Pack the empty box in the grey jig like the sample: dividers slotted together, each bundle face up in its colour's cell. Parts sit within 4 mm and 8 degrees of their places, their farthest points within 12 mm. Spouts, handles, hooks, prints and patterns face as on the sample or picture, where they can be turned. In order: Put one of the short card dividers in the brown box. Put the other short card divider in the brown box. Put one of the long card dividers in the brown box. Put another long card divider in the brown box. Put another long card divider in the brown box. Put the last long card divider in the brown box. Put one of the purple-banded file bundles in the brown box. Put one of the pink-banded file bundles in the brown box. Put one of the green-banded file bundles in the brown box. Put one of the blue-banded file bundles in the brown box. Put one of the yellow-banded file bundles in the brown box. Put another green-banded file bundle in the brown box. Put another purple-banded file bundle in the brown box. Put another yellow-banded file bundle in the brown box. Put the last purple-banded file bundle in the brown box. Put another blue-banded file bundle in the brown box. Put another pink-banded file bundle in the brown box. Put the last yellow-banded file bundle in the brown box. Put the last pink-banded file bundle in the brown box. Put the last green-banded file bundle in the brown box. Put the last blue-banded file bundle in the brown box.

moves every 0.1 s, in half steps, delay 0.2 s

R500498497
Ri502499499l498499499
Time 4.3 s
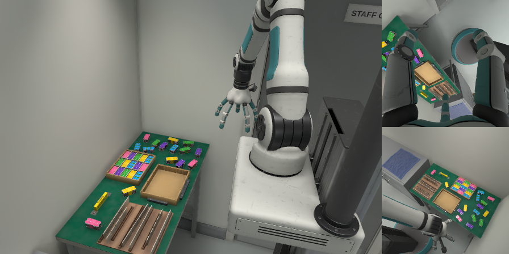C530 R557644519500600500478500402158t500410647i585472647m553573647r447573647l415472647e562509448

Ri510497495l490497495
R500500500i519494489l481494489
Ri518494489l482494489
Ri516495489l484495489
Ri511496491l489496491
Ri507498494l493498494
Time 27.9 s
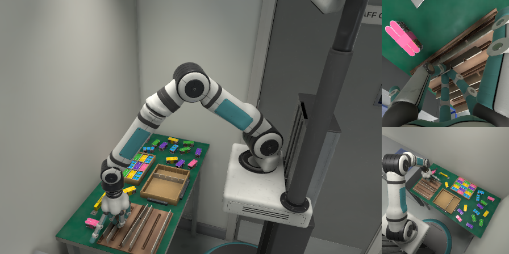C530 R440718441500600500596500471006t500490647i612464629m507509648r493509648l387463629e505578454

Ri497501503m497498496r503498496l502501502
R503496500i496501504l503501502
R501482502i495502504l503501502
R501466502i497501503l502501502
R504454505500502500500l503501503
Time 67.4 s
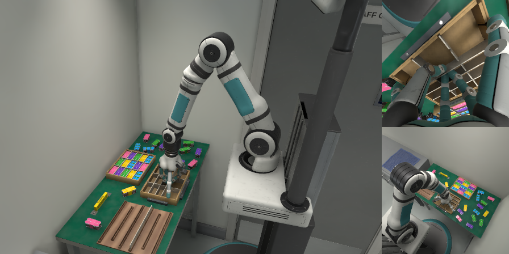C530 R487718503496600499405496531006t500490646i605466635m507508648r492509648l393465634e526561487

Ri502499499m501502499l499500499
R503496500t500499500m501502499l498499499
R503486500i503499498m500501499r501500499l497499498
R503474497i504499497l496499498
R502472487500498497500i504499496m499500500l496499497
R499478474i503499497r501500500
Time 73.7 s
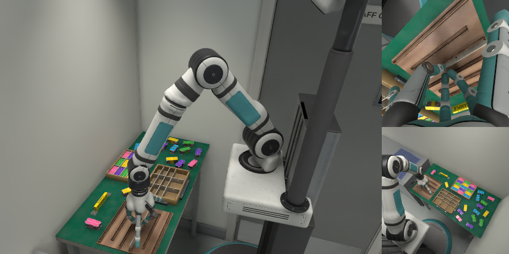C530 R463714440500600500404500528008t500489646i610464632m507510647r492510647l387464629e517566453

R501514504
R501516504
R501514502
hold
R501502502
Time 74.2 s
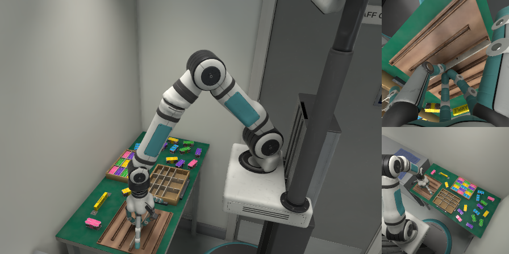C530 R463717440500600500404500528008t500489646i613463629m507510647r492510647l387464629e516568453

R501498502m499499500r502498500
Rt500504501m497496500r504496500
Rt500504500m497495499r504495499
Rt500505500m495494501r505493501
Rt500502499r505495500
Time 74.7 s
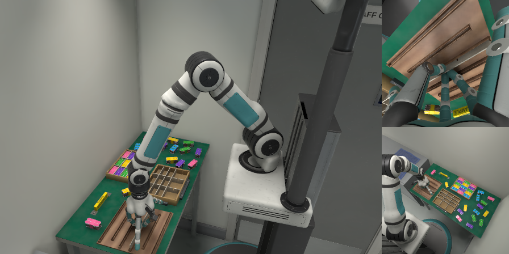C530 R463718440500600500404500528008t500489646i613463629m507510647r493510647l387464629e515569453

Rt500502498i497501503m497498497r503497496l503501503
Ri495502504l505501504
R503488500t500503498i495502505l505501504
R501470502i496501503l504501503
R504458505i497501502
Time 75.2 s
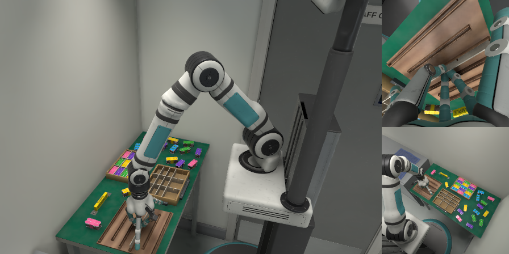C530 R463718440500600500404500528002t500491647i610464631m507506648r494506648l390464631e515568453

R507454508i499500501
R509458513i499500500l501500501
R513466521
R519476531
R522484541
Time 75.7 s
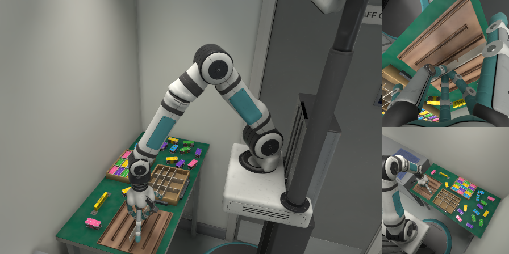C530 R464709442500600500404499528003t500492646i607465635m507508648r493507648l393465634e522563455

R531492558
R540496574
R547498583
R550498589
R551500590
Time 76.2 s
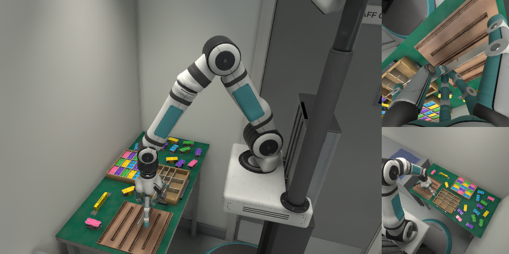C530 R471705455500600500404500528003t500492646i605466635m507508648r493507648l394465635e528558462

R552500592
R550498592
R550498592
R546500584
R542502574
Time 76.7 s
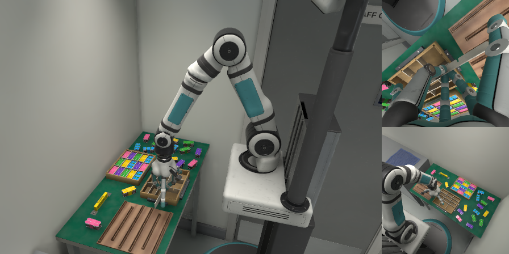C530 R484705480500600500404500528003t500492646i605466635m507508648r493507648l394465635e534554473

R534506561
R525512544
R515518527
R509520513
R504514505
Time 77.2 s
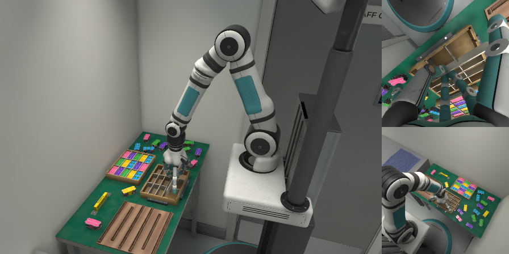C530 R493707498499600500404499528003t500492646i605466635m507508648r493507648l394465635e537554481

hold
hold
hold
R504500499498498501500
R504502499497496503500
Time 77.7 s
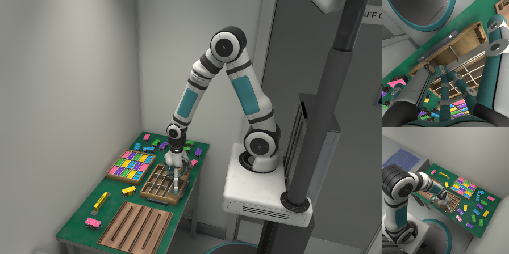C530 R494710500500600500404500528003t500492646i605466635m507508648r493507648l394465635e535556483

R504506499
R502510499
R500510500
R501510502
R503514500
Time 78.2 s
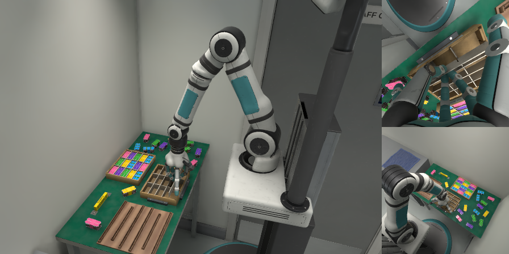C530 R494712499499600499404499527003t500492646i605466635m507508648r493507648l394465635e534556484

R503518500
R501518502
R503516500
R503514500
R502510499
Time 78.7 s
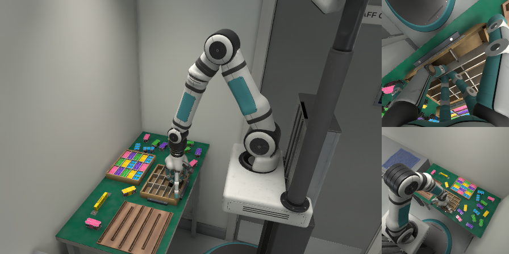C530 R494716499499600499404499527002t500492646i605466635m506507647r493507648l394465635e530559485

R500506500
R501502502
hold
hold
Rr503498499
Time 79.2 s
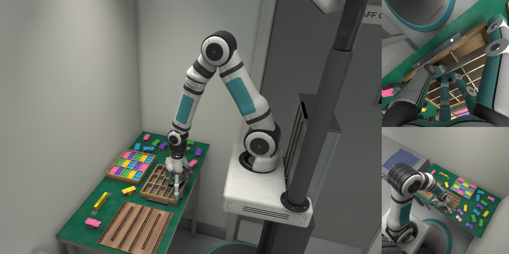C530 R494718499499600499404499527002t500492646i605466635m506507647r493507647l394465635e528560486

Rt500501500m499499500r501499500
Rt500499500m500501500r500501500
Rm500501500
Rm501501499r499501499
Rt500499500
Rt500498500m501502500r499502500
Rt500498500
hold
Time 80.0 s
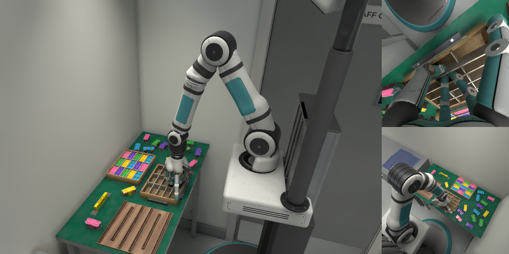C530 R494718499499600499404499527005t500491646i605466635m507508647r492508647l394465635e528560486

R503490500
R503480500500502500500
R507478499502502499500i502499499l498500499
R512480495502502499500i505499497m499500499r501500499l496499497
R515488495i505499496l495499496
R515496495i504499497
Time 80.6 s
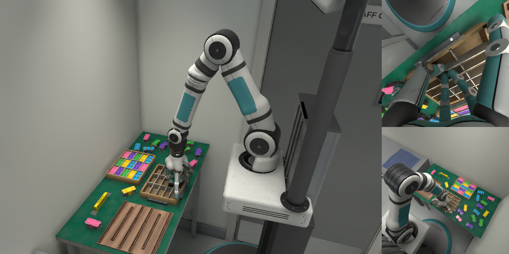C530 R494716499499600499404499527009t500488646i605466635m508510647r491510648l394465635e531558485

R510508497l498499498
R507516499m499498499
R507522499m499496499
R509520498m499495498l499500499
R510516497m499494498
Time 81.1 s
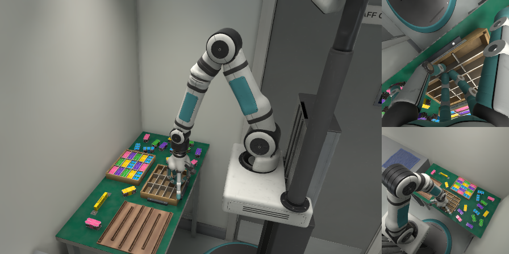C530 R497715498499600500404499528010t500488646i612464630m508513648r493509646l389464631e531558484

Ri500500499m499494498r497504504
Rr496505505l498499498
Ri502499498m499493498r495507506
Ri502499498m500492498r495509506
R510510499t500498500m501493497r493512506l499500499
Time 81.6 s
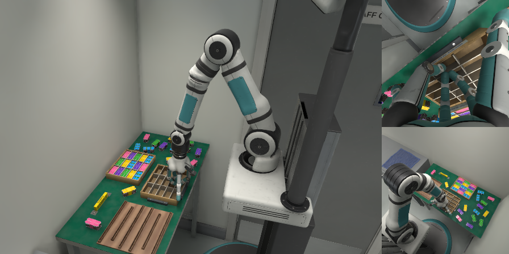C530 R497717498498600500404498528006t500489646i610464632m507513647r496504643l389464631e530558485

R510496499t500494500m504495497r490517506
R510482502t500491500i501500499m507498497r487522506l499500499
R510470512t500490500m509500496r485524504
R513466521t500489500m509505497r488517500
R515472532m504509501r498502498
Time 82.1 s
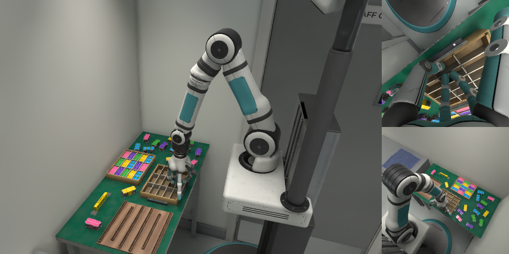C530 R498716498499600500404499528016t500485646i612464630m509516648r492511646l389464631e532557484

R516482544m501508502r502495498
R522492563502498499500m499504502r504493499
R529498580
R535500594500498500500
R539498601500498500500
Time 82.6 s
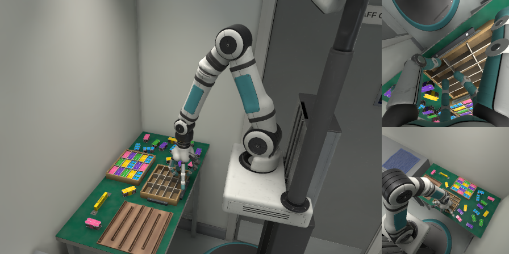C530 R502709509499600500404499527041t500472646i612464630m516522646r482524647l389464631e540554487

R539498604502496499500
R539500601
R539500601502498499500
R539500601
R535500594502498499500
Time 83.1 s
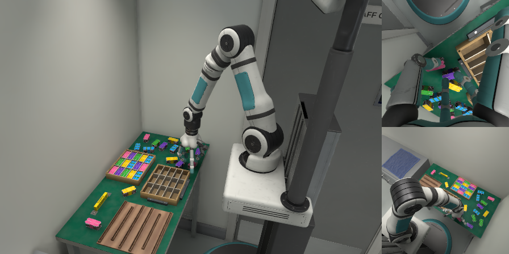C530 R511709536500600499403500525039t500472646i612464630m516522646r484522647l389464631e544557500

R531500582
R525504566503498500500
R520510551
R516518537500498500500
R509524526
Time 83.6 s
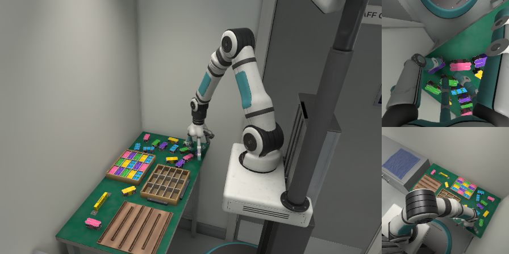C530 R520710559500600500403500523039t500472646i612464630m516522646r484522647l389464631e547562511

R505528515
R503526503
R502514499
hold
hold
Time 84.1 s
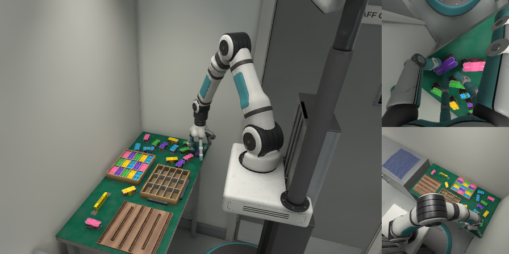C530 R522716566500600499403500522039t500472646i612464630m516522646r484522647l389464631e546567519

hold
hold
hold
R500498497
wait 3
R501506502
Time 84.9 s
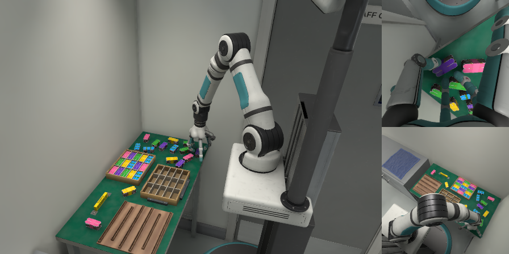C530 R522717566500600500403500522039t500472646i612464630m516522646r484522647l389464631e546567519

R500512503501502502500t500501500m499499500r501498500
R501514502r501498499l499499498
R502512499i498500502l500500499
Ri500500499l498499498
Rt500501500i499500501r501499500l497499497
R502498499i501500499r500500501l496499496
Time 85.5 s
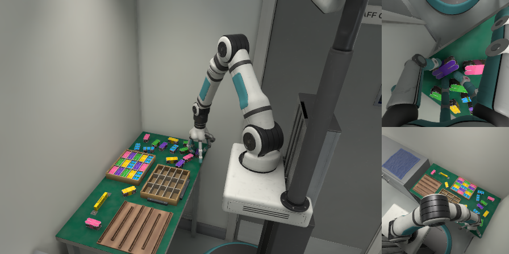C530 R522720566499600500403499523037t500473646i612464630m515521646r485521646l391464633e545569521

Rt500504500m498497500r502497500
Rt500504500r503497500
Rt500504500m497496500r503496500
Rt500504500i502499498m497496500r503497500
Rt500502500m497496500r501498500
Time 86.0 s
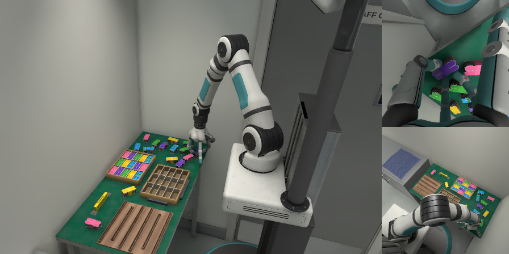C530 R522720566499600500403499523033t500476646i611464631m514520646r486519646l391465633e545569521

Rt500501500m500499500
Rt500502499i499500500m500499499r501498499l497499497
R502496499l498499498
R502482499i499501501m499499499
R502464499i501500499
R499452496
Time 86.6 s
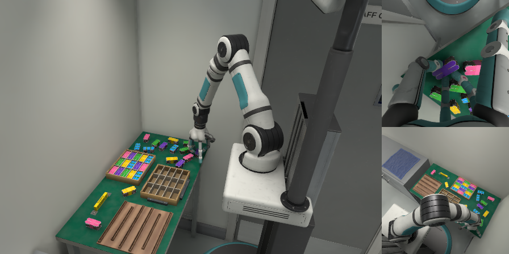C530 R522720566499600500403499523027t500478647i609464632m513517647r488517647l392465633e545569521

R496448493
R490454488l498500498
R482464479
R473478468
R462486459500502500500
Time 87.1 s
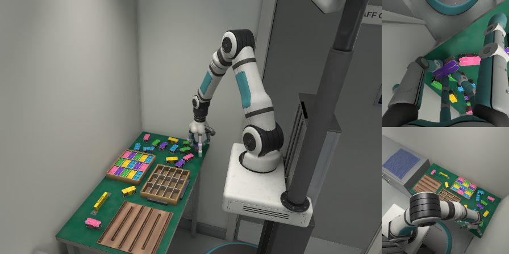C530 R520708565499600500403499523027t500478647i607465634m512517647r488517647l392465634e548562513

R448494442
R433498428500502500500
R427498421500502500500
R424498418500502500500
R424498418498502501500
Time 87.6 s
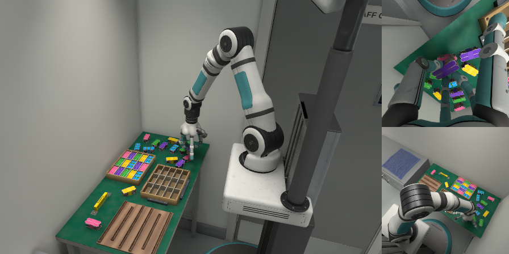C530 R510705554500600500403500524027t500478647i607465634m512517647r488517647l394466635e544559505

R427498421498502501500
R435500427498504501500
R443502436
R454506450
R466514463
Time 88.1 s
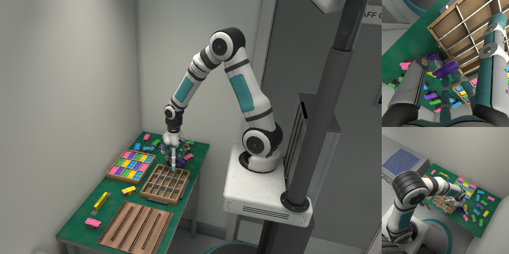C530 R488705530500600501404500527027t500478647i607465634m512517647r488517647l394466635e535559495

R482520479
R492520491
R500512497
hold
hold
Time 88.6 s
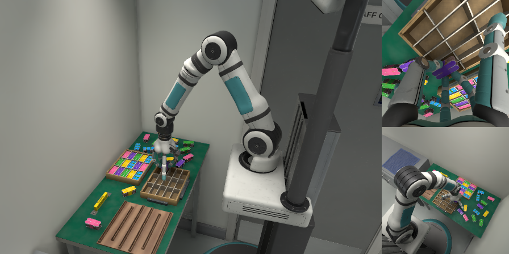C530 R480710521500600500404500528027t500478647i607465634m512517647r488517647l394466635e528562493

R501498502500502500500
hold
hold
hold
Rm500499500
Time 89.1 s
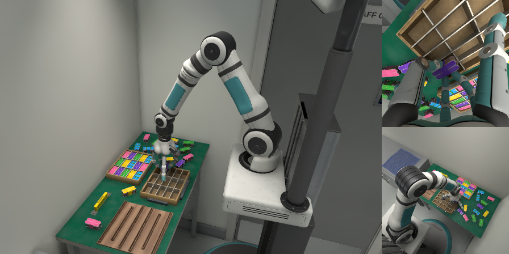C530 R480710521500600500404500528027t500478647i607465634m512517647r488517647l394466635e528562493

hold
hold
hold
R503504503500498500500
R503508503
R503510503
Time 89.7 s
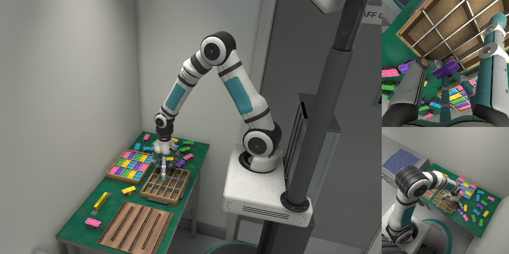C530 R480710521500600500404500528027t500478647i607465634m513518647r488517647l394466635e528562493

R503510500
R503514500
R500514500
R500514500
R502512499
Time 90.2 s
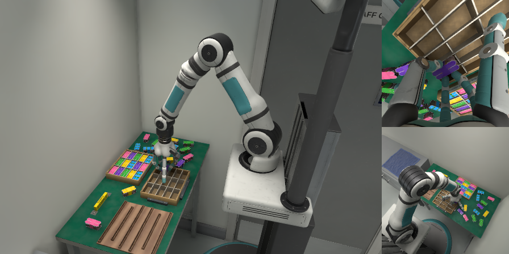C530 R480713521500600500404500528027t500478647i607465634m513518647r488517647l394466635e526564494

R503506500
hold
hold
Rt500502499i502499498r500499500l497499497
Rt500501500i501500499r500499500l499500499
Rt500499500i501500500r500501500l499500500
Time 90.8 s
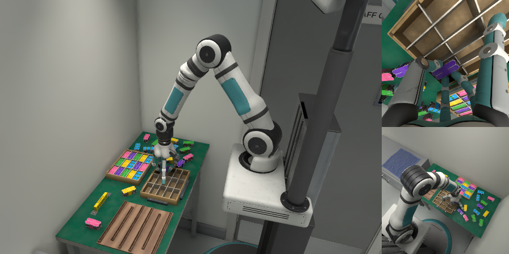C530 R480716521500600500404500527027t500477647i607465634m513517646r488516646l394466635e525565495

Rm501501500
Rm501502500r499502500
Rt500499499i500499500l499500500
Rt500497500i498500502m502504501r497504501l499500500
Rt500498500i499500501m503504501r497504501l501500501
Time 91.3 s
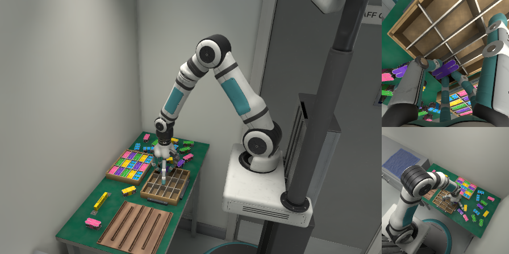C530 R480716521500600500404500527028t500476647i607466635m513517646r488516646l394466636e525565495

Ri501500500m503504501l501500500
R504490502
R505476503500502500500t500499500i503499498m502503501r499502500l498499498
R512470511500506500500t500498500i504499496r499502500
R518472518500510500500i505499496l496498497
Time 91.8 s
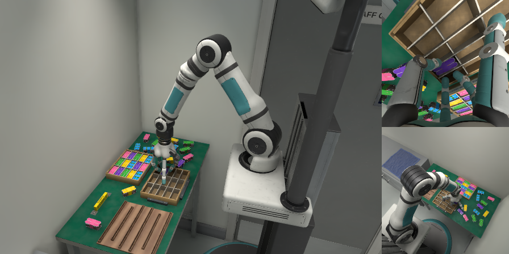C530 R480715522500600500404500528036t500474647i607465635m516521646r485521647l397467638e525565495

R526480528500514500500i504499496m500501500r499501500l491497492
R534488537500516500500i503499497l493498494
R546494550500520500500l495498495
R556498562500524500500l497499497
R563500570500526500500
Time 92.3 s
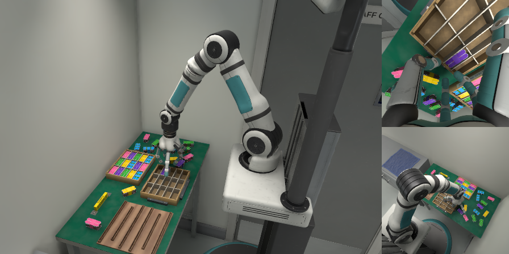C530 R486709529500600500408500539040t500472647i612464630m516522647r484522647l389464631e531561496

R565498570500526500500
R560498564500526500500
R551500556502522499500
R542506546502518499500
R533510535502514499500
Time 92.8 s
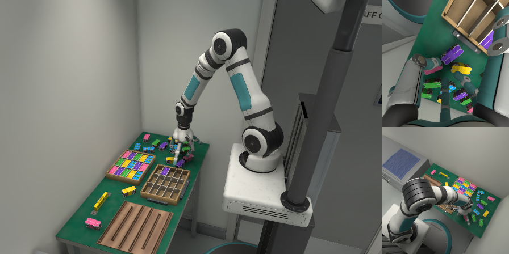C530 R502709547499600499420500560040t500472647i613464629m516522647r484522647l387463629e539561504

R524518525500512500500
R517526517500512500500
R511528509502510499500
R505524503503508500500
R500512500501504502500
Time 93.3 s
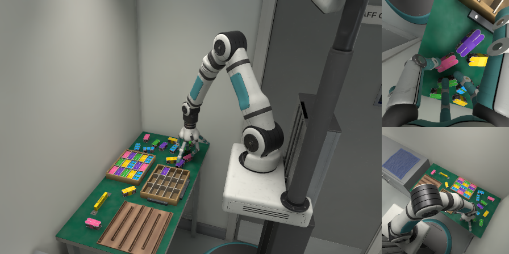C530 R509714555500600499428500570040t500472647i613464629m516522647r484522647l387463629e541564511

hold
hold
hold
R503504500
R503512500500502500500t500502500m499498500r501498500
R503514500t500503499i499500501m499498499r501499499l501500501
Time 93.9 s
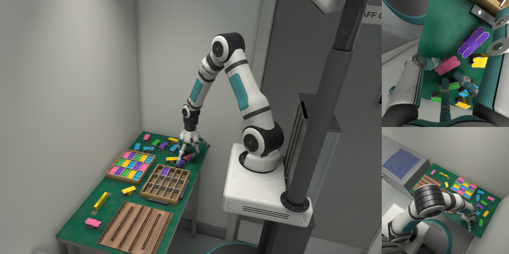C530 R509717555500600500430500571040t500472647i613464629m516522647r484522647l387463629e539566513

R502510499i500499500m499499500r501499500l499500500
R502504499t500501500
hold
Rt500501500m499499500r501499500
Rt500505500i500501500m497496500r503496500
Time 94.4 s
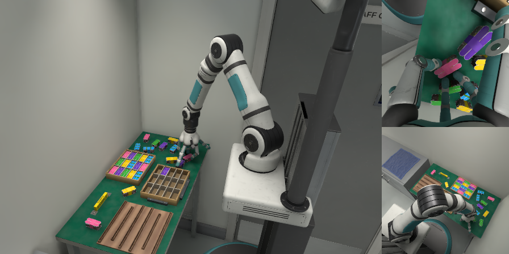C530 R509720556500600500431500572036t500474647i613463629m515521647r485521647l387464629e538568515

Rt500505500m497496500r503496500
Rt500505500m497495500r503496500
Rt500500499m497495500r503496500
R502500499t500502499m499499499r501499499
R502498499t500503499i498500502m499499499r501499499l501500500
R502482499i497501503r500499499l501500501
